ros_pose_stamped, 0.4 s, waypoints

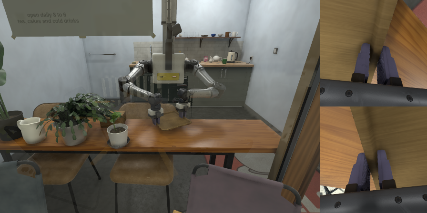R 604 -103 68, -1 1 -100, -47 88 1, 16. L 497 95 68, 1 -1 -100, -47 88 -1, 16. Base. Camera 1609 -59 601, -92 -1 -38, -1 100 -1
right_pose: {position: {x: 0.6043, y: -0.1027, z: 0.0678}, orientation: {x: 0.241, y: -0.970, z: -0.006, w: 0.002}}
right_gripper: {position: 0.0156}
left_pose: {position: {x: 0.4975, y: 0.0953, z: 0.0683}, orientation: {x: -0.241, y: 0.970, z: -0.006, w: 0.002}}
left_gripper: {position: 0.0156}
base: {forward: 0.0000, left: 0.0000, turn_left: 0.000}

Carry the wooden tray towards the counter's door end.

right_pose: {position: {x: 0.6048, y: -0.1027, z: 0.0678}, orientation: {x: 0.241, y: -0.970, z: -0.001, w: 0.001}}
right_gripper: {position: 0.0000}
left_pose: {position: {x: 0.4973, y: 0.0968, z: 0.0683}, orientation: {x: -0.243, y: 0.970, z: -0.001, w: 0.001}}
left_gripper: {position: 0.0000}
base: {forward: 0.0021, left: 0.1201, turn_left: -0.009}
